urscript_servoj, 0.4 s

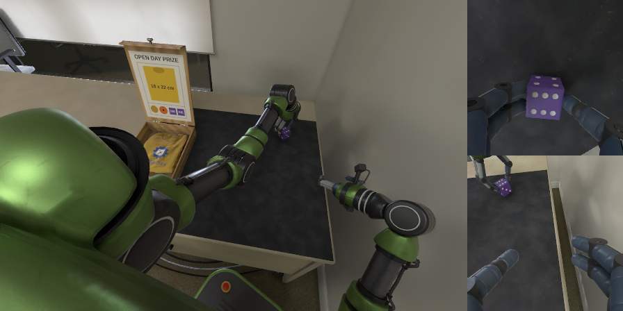R joints -8 8 126 52 -95 78, 563 -32 159, 69 33 -64, 43 -90 0, 62, tips 0 -40 145, 12 39 147, -12 39 147. L joints 4 47 58 18 -68 152, 787 239 54, 1 0 -100, 92 -38 1, 35, tips 0 26 145, 12 -26 146, -12 -27 146. Torso joints 460. Base. Head 35 52. Camera 96 44 717, 50 36 -79, 58 -81 0
servoj([-0.1419, 0.1352, 2.2055, 0.9142, -1.6504, 1.3532]) # right
rq_move(130) # right
set_thumb([0.000, -0.040, 0.145]) # right
set_index([0.012, 0.039, 0.147]) # right
set_middle([-0.012, 0.039, 0.147]) # right
servoj([0.0702, 0.8134, 1.0121, 0.3146, -1.1897, 2.6586]) # left
rq_move(184) # left
set_thumb([0.000, 0.026, 0.145]) # left
set_index([0.012, -0.026, 0.146]) # left
set_middle([-0.012, -0.027, 0.146]) # left
set_torso([0.460])
set_base([0.000, 0.000, 0.0000])
set_head([0.6187, 0.9005])

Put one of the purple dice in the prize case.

rq_move(129) # right
set_thumb([0.000, -0.040, 0.146]) # right
servoj([0.0701, 0.8181, 1.0461, 0.3032, -1.2332, 2.6712]) # left
rq_move(214) # left
set_thumb([0.000, 0.015, 0.142]) # left
set_index([0.012, -0.017, 0.144]) # left
set_middle([-0.012, -0.016, 0.144]) # left
set_base([0.000, 0.000, -0.0004])
set_head([0.6159, 0.9011])
